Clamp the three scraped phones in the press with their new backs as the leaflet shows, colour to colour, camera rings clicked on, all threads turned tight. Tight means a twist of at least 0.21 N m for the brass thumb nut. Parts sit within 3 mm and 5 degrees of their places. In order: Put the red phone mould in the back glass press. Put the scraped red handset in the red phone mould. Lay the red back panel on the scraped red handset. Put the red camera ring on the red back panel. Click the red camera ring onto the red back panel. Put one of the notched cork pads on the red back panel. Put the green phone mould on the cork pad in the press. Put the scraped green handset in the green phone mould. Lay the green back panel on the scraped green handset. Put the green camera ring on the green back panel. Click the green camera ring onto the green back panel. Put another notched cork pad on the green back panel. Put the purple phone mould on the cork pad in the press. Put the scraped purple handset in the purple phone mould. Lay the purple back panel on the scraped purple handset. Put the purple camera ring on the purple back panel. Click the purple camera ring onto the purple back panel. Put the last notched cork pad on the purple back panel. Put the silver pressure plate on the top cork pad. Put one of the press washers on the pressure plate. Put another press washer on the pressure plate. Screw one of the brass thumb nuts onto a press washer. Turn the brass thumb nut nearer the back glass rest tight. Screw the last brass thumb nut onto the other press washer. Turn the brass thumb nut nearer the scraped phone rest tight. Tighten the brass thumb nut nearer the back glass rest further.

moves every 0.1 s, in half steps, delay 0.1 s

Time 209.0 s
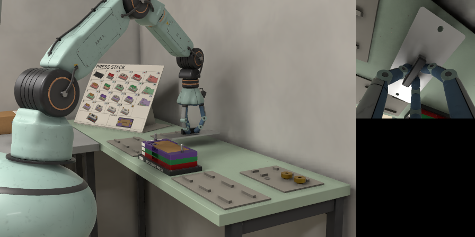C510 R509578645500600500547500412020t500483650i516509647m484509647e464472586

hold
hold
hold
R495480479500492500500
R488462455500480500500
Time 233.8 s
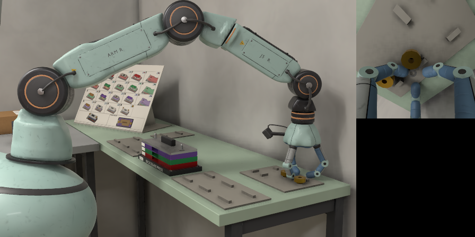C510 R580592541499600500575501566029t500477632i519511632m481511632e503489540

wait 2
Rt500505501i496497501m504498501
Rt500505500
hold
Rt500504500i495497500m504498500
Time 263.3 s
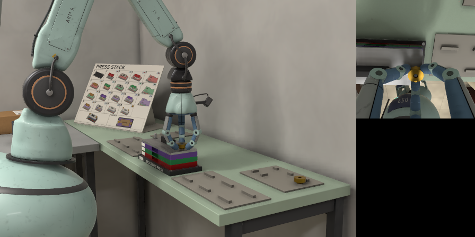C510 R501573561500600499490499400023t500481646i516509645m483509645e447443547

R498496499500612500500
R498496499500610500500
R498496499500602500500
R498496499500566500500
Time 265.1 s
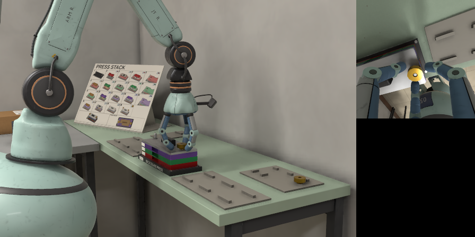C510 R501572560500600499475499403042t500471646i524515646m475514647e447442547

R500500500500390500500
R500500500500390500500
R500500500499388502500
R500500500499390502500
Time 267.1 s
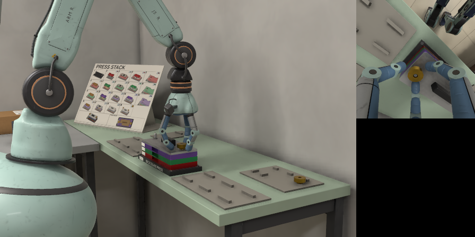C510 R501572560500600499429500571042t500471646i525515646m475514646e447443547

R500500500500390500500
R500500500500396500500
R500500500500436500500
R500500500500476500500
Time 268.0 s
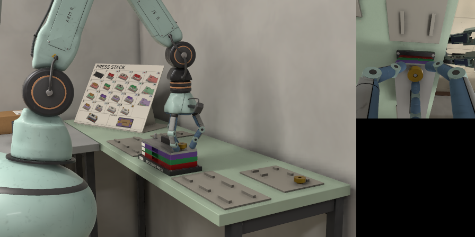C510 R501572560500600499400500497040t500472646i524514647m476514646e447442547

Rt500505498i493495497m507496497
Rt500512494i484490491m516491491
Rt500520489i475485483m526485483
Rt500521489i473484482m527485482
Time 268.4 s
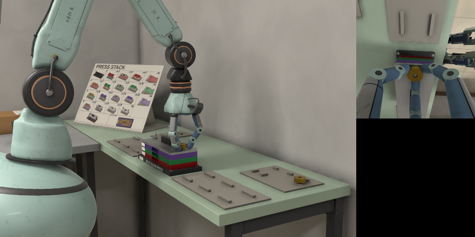C510 R501573560500600499400500497024t500480646i517510646m483510646e447443547

hold
R500498500500508500500i475484483m525485483
R500498500500546500500t500515493i482488489m519488489
R500498500500588500500t500514494i483489490m517489490
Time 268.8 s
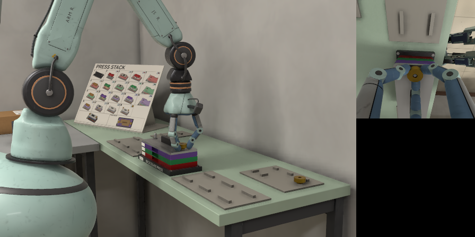C510 R501573560500600499400500500022t500480645i516510646m484510645e447443547

R500498500500606500500m517488490
R500498500500610500500t500517492i480488487m520487487
R501498498500612500500t500519490i477486485m522485485
R501498498501612498500t500521488i475485482m524484482
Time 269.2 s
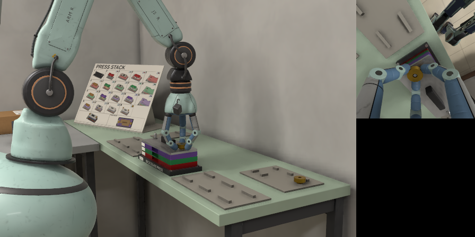C510 R501573561500600499425500567023t500480646i516510646m484510646e447443547

R501498498501612498500m524483483
R501498498500610500500t500520489i475484482
R501498498502610501500
R501498498500612500500
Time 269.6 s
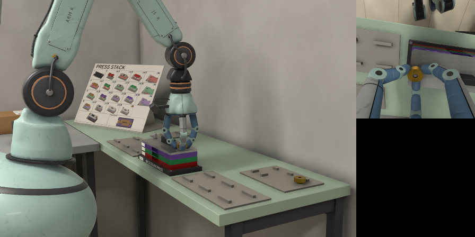C510 R501573561500600499499501600022t500481645i516510646m484510646e448443547

R499498497500612500500
R499498497500612500500
R499498497500610500500
R499498497500610500500
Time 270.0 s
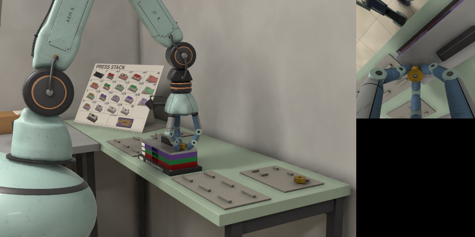C510 R501573561500600499574501567022t500481645i516510646m484510646e448443547

R498498499501612498500
R498498499501614498500
R498498499500612500500m523482482
R498498499500612500500
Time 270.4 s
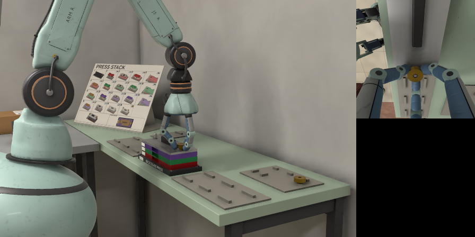C510 R501573561500600499599500490022t500481645i516510646m484510646e447443547

R498496499500612500500
R498496499500610500500
R498498499500610500500
R498496499501610498500
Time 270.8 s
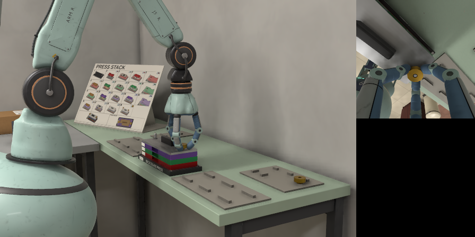C510 R501573560500600499559499419022t500481645i516510646m484510645e448443547

R498496499501610498500
R497498501500612500500m523482483
R497496501500610500500
R497496501500610500500
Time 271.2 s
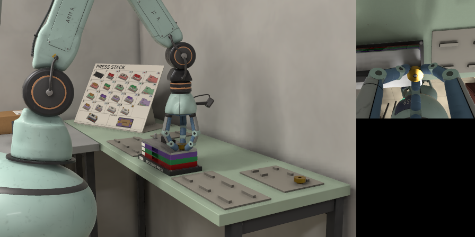C510 R501573560500600499479499402022t500481645i516510646m484510645e448443547

R499496502500610500500
R500496500500604500500
R500496500500564500500
R500496500500524500500
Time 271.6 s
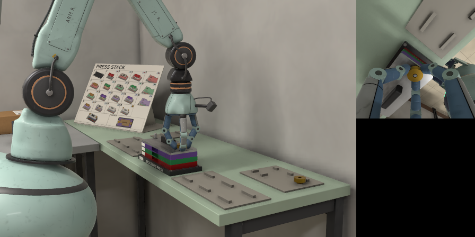C510 R501573560500600499415499447022t500480645i516510646m484509645e448443547

Rt500519491i478485485m520483486
Rt500514493i483488489m514485490
hold
Ri483488490m515486490
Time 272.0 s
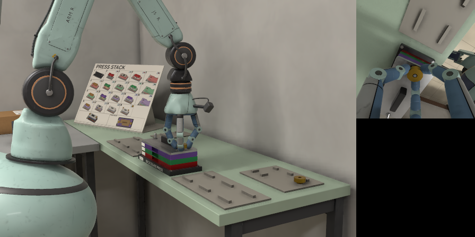C510 R501573560500600499410499457022t500480645i516510646m484509646e448443547

Rt500508497i491494496m508493496
Rt500501500i499500500m501500500
Rt500498500i502501500m499501500
R499500502t500496499i503502499m497502499
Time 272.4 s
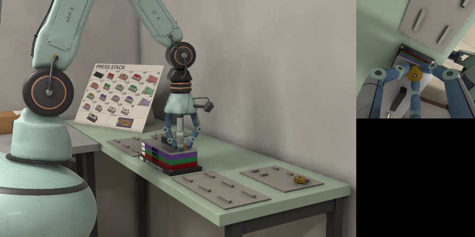C510 R501573560500600499410499456026t500479646i517510647m482510647e448443547

R500502500500476500500t500493499i507504499m494504499
R500502500500430500500t500494501i508504500m493504500
R500500500500400500500i505503501m495503501
R498500499500390500500
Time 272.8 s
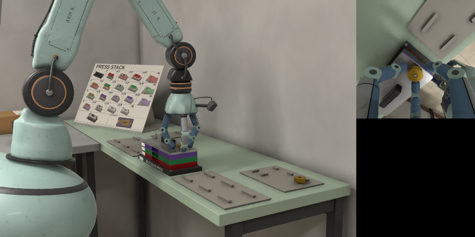C510 R501573560500600499430499429040t500472646i524514646m476514646e448443547

R498500499500390500500
R500500500500390500500
R500500500500390500500
R500500500500390500500
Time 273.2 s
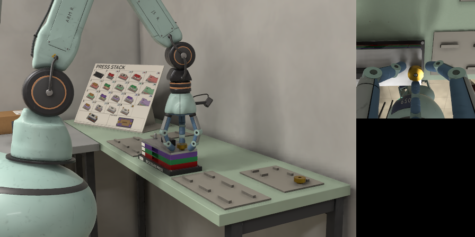C510 R501573560500600499506499400042t500471647i525515647m475514646e447443547

R500500500499390502500
R500500500499390502500
R500500500500388500500
R500500500500390500500
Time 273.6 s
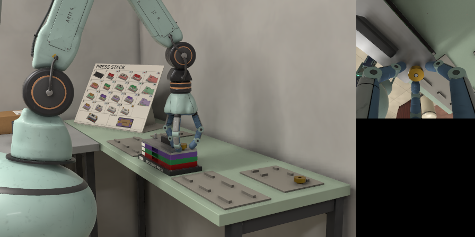C510 R501573560500600499578500437042t500471647i525515647m475514647e448443547

R500500500500388500500
R500500500500390500500
R500500500500390500500
R500500500500390500500
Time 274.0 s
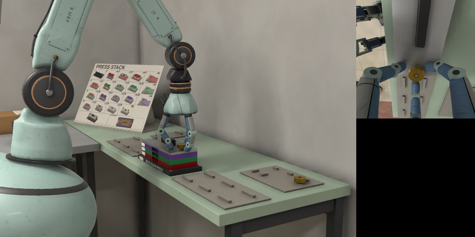C510 R501573560500600500599500515042t500471647i525515647m475514647e447442547

R500500500499388502500
R500500500497388501500
R500500500498390499500
R500500500500390500500
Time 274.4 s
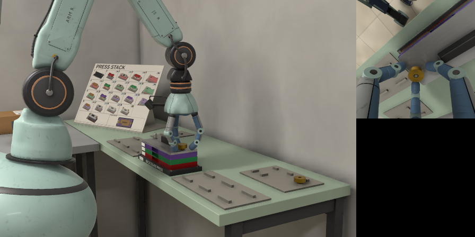C510 R501573560500600499555501584042t500471647i525515647m475514647e447443547

R500500500500388500500
R500500500500390500500
R500500500500390500500
R500500500499388502500
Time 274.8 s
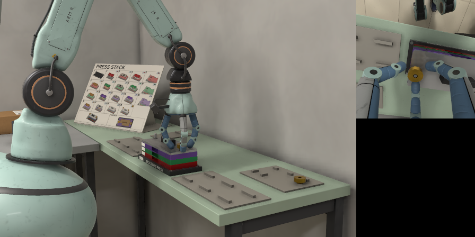C510 R501573560500600499475501597042t500471647i525515647m475514647e447442547

R500500500499388502500
R500500500500390500500
R500500500500390500500
R500500500500390500500
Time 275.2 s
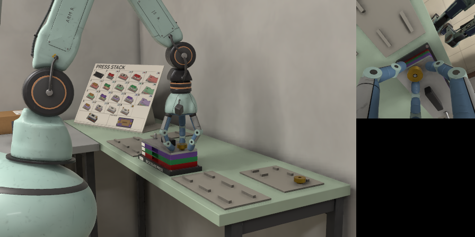C510 R501573560500600499411500546042t500471647i525515647m475514647e448443547

R500500500500416500500
R500500500500458500500
hold
hold
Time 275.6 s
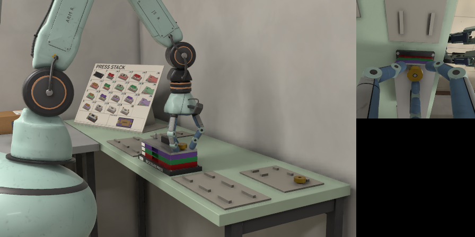C510 R501573560500600499400500497042t500471647i525515647m475514647e448443547

Rt500506500i495497500m505497500
Rt500512500i490494500m510494500
Rt500503499i496497499m504498499
Rt500510496i487492494m513493494
